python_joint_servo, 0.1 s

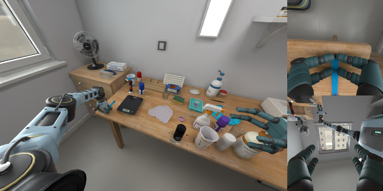R joints 69 75 -73 95 -5 81 -3, 422 -202 347, -17 98 0, -98 -17 0, 92, tips 19 -55 131, 19 53 131, -19 53 131, -19 -53 131. L joints 72 54 -101 39 -76 66 76, 507 545 -7, 0 0 -100, -4 100 0, 2, tips 19 9 108, 19 -9 107, -19 -12 108, -19 11 107. Torso joints 656. Base. Head 23 39. Camera 131 33 617, 71 30 -63, 39 -92 0
right.servo_j([1.201, 1.310, -1.274, 1.662, -0.090, 1.406, -0.051])
right.gripper.move(0.092)
right.move_thumb(0.019, -0.055, 0.131)
right.move_index(0.019, 0.053, 0.131)
right.move_middle(-0.019, 0.053, 0.131)
right.move_ring(-0.019, -0.053, 0.131)
left.servo_j([1.256, 0.935, -1.759, 0.680, -1.331, 1.145, 1.322])
left.gripper.move(0.002)
left.move_thumb(0.019, 0.009, 0.108)
left.move_index(0.019, -0.009, 0.107)
left.move_middle(-0.019, -0.012, 0.108)
left.move_ring(-0.019, 0.011, 0.107)
torso.move(0.656)
base.move(0.000, 0.000, 0.000)
head.move(0.400, 0.681)

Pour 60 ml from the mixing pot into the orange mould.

right.servo_j([1.202, 1.310, -1.273, 1.663, -0.091, 1.405, -0.050])
right.gripper.move(0.104)
right.move_thumb(0.019, -0.060, 0.131)
right.move_index(0.019, 0.060, 0.131)
right.move_middle(-0.019, 0.060, 0.131)
right.move_ring(-0.019, -0.060, 0.131)
left.servo_j([1.254, 0.929, -1.760, 0.672, -1.330, 1.148, 1.319])
left.gripper.move(0.028)
left.move_thumb(0.019, 0.022, 0.109)
left.move_index(0.019, -0.023, 0.109)
left.move_middle(-0.019, -0.022, 0.109)
left.move_ring(-0.019, 0.022, 0.109)
head.move(0.399, 0.681)
